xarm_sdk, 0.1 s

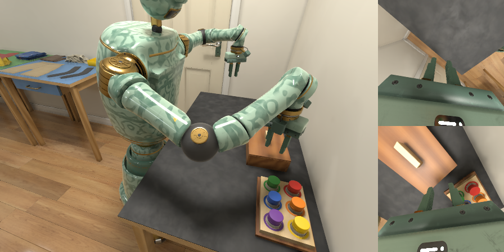R 588 -152 911, 2 4 -100, 89 -45 0, 37. L 375 396 949, -1 0 -100, -86 -51 1, 24. Base. Camera 464 -676 1298, -26 79 -56, 95 32 1
right.set_servo_cartesian([587.7, -152.0, 910.7, -180.0, -2.6, 63.3])
right.set_gripper_position(286)
left.set_servo_cartesian([375.2, 395.6, 948.8, 179.7, 0.4, -59.4])
left.set_gripper_position(188)
base.move(0.0, 0.0, 0.0)

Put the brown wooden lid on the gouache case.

right.set_servo_cartesian([585.8, -128.4, 911.2, -180.3, -1.6, 70.8])
left.set_servo_cartesian([375.0, 395.6, 949.0, 179.7, 0.4, -59.4])
base.move(0.0, 0.1, 0.0)
